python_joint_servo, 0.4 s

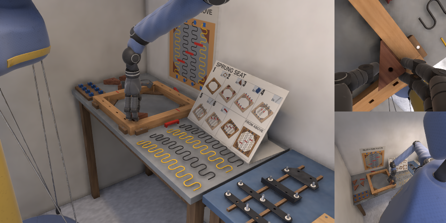R joints 81 59 -125 130 -59 -31 -49, 423 -327 61, 0 -1 -100, -91 -41 0, 37, tips 0 -31 177, 15 29 178, -15 27 177. Torso joints 890. Base. Camera -541 -1128 696, 75 49 -45, 55 -84 0
arm.servo_j([1.411, 1.025, -2.177, 2.276, -1.026, -0.533, -0.861])
arm.gripper.move(0.037)
arm.move_thumb(0.000, -0.031, 0.177)
arm.move_index(0.015, 0.029, 0.178)
arm.move_middle(-0.015, 0.027, 0.177)
torso.move(0.890)
base.move(0.000, 0.000, 0.000)

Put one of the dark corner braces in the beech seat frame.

arm.servo_j([1.405, 1.025, -2.178, 2.272, -1.017, -0.540, -0.868])
arm.gripper.move(0.047)
arm.move_thumb(0.000, -0.036, 0.177)
arm.move_index(0.015, 0.036, 0.178)
arm.move_middle(-0.015, 0.034, 0.178)
